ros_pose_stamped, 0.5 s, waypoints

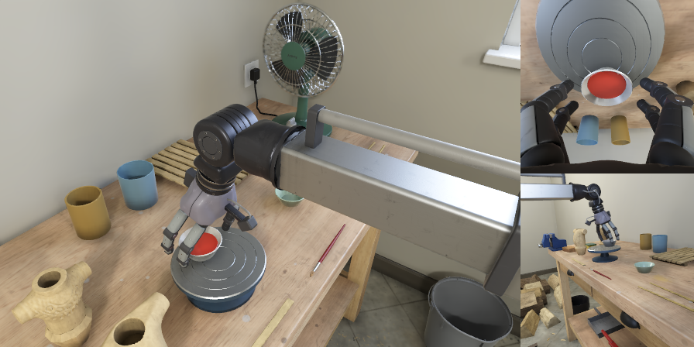R 728 666 986, 23 22 -95, -70 71 0, 95, tips 18 -56 146, 18 55 147, -18 55 147, -18 -55 147. Camera 223 650 1463, 81 -15 -56, -18 -98 1
pose: {position: {x: 0.7281, y: 0.6664, z: 0.9860}, orientation: {x: -0.374, y: 0.913, z: 0.062, w: 0.149}}
gripper: {position: 0.0951}
thumb: {thumb_x: 0.0184, thumb_y: -0.0558, thumb_z: 0.1463}
index: {index_x: 0.0184, index_y: 0.0553, index_z: 0.1466}
middle: {middle_x: -0.0184, middle_y: 0.0553, middle_z: 0.1466}
ring: {ring_x: -0.0184, ring_y: -0.0553, ring_z: 0.1466}

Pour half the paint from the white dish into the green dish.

pose: {position: {x: 0.7281, y: 0.6662, z: 0.9693}, orientation: {x: -0.374, y: 0.913, z: 0.062, w: 0.149}}
gripper: {position: 0.0958}
thumb: {thumb_x: 0.0184, thumb_y: -0.0561, thumb_z: 0.1463}
index: {index_x: 0.0184, index_y: 0.0558, index_z: 0.1465}
middle: {middle_x: -0.0184, middle_y: 0.0558, middle_z: 0.1465}
ring: {ring_x: -0.0184, ring_y: -0.0558, ring_z: 0.1465}
